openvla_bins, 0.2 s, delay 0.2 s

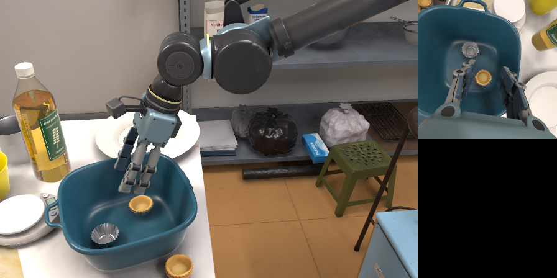R -151 67 790, -41 81 42, -29 -55 78, 58. Camera 621, 0 -82 -58

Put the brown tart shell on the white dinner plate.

128 132 131 128 128 128 35
